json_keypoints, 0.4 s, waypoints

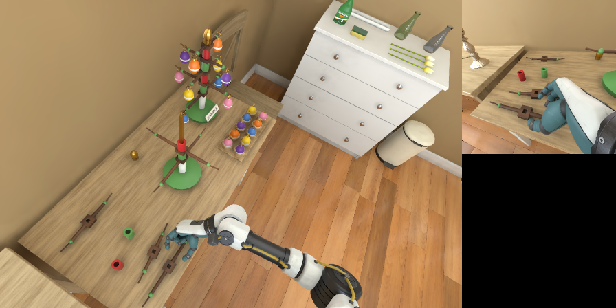R 444 -337 59, 0 67 -74, 100 0 0, 33, tips 15 14 125, 15 80 125, 6 44 74, -10 40 66, -22 39 60. Base. Camera 342 -233 904, 14 -52 -84, -86 -49 16
{"arm": {"points": [444.1, -418.0, 148.4, 417.8, -337.3, 59.4, 471.0, -337.4, 59.5], "thumb": [15.2, 13.7, 124.6], "index": [15.0, 79.7, 125.4], "middle": [6.2, 44.0, 74.2], "ring": [-10.0, 39.9, 66.2], "little": [-21.7, 38.7, 59.9]}, "base": [0.0, 0.0, 0.000]}

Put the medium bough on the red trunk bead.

{"arm": {"points": [445.3, -378.2, 104.0, 417.4, -298.3, 14.9, 470.6, -297.9, 14.5], "thumb": [15.3, 13.8, 124.6], "index": [15.1, 79.8, 125.9], "middle": [6.2, 44.0, 74.3], "ring": [-10.0, 39.9, 66.3], "little": [-21.5, 38.7, 60.0]}, "base": [0.1, 0.0, 0.000]}
